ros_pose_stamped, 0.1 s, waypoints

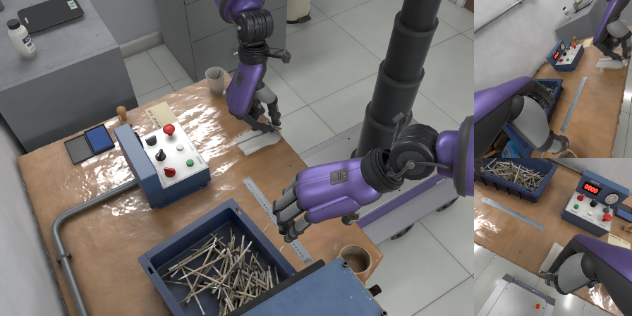R 511 -44 43, -46 23 -86, 88 0 -47, 0, tips 27 70 216, 29 94 219, 11 79 110, -18 75 98, -39 73 89. L 631 360 157, 0 0 -100, -82 57 0, 112, tips 26 -13 218, 37 -151 219, 7 -151 219, -22 -152 213, -48 -156 191. Camera 1043 774 1129, -27 -55 -79, -87 50 -5
right_pose: {position: {x: 0.5108, y: -0.0443, z: 0.0426}, orientation: {x: -0.700, y: -0.663, z: 0.092, w: 0.249}}
right_gripper: {position: 0.0000}
right_thumb: {thumb_x: 0.0268, thumb_y: 0.0699, thumb_z: 0.2164}
right_index: {index_x: 0.0290, index_y: 0.0944, index_z: 0.2187}
right_middle: {middle_x: 0.0111, middle_y: 0.0794, middle_z: 0.1100}
right_ring: {ring_x: -0.0177, ring_y: 0.0753, ring_z: 0.0980}
right_little: {little_x: -0.0388, little_y: 0.0733, little_z: 0.0887}
left_pose: {position: {x: 0.6313, y: 0.3597, z: 0.1568}, orientation: {x: -0.464, y: 0.886, z: -0.001, w: 0.000}}
left_gripper: {position: 0.1117}
left_thumb: {thumb_x: 0.0261, thumb_y: -0.0132, thumb_z: 0.2178}
left_index: {index_x: 0.0366, index_y: -0.1509, index_z: 0.2195}
left_middle: {middle_x: 0.0072, middle_y: -0.1513, middle_z: 0.2192}
left_ring: {ring_x: -0.0216, ring_y: -0.1524, ring_z: 0.2127}
left_little: {little_x: -0.0477, little_y: -0.1559, little_z: 0.1910}

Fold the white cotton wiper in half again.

right_pose: {position: {x: 0.5216, y: -0.0459, z: 0.0426}, orientation: {x: -0.692, y: -0.642, z: 0.145, w: 0.296}}
right_gripper: {position: 0.0004}
right_thumb: {thumb_x: 0.0305, thumb_y: 0.1022, thumb_z: 0.2034}
right_index: {index_x: 0.0347, index_y: 0.0629, index_z: 0.2043}
right_middle: {middle_x: 0.0110, middle_y: 0.0787, middle_z: 0.1102}
right_ring: {ring_x: -0.0183, ring_y: 0.0750, ring_z: 0.0982}
right_little: {little_x: -0.0380, little_y: 0.0732, little_z: 0.0887}
left_pose: {position: {x: 0.6316, y: 0.3593, z: 0.1574}, orientation: {x: -0.465, y: 0.885, z: -0.001, w: 0.000}}
left_thumb: {thumb_x: 0.0263, thumb_y: -0.0126, thumb_z: 0.2178}
left_index: {index_x: 0.0366, index_y: -0.1508, index_z: 0.2192}
left_middle: {middle_x: 0.0071, middle_y: -0.1512, middle_z: 0.2192}
left_ring: {ring_x: -0.0217, ring_y: -0.1526, ring_z: 0.2127}
left_little: {little_x: -0.0479, little_y: -0.1564, little_z: 0.1909}
